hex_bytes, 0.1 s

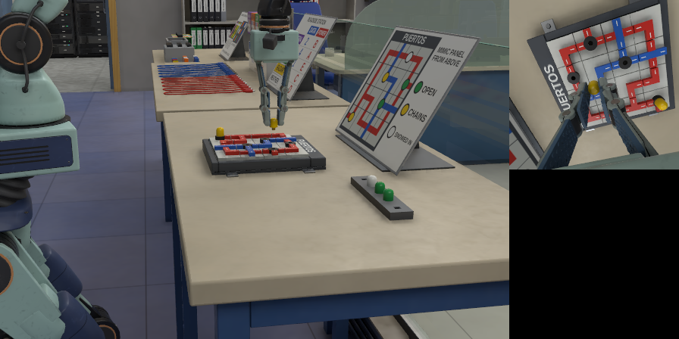R 40 268 1374, 0 100 0, -99 0 -13, 16. Base. Camera 1217, 0 27 96, 100 0 0

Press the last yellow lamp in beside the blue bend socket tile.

77983484080B80D7DBEFE800800800
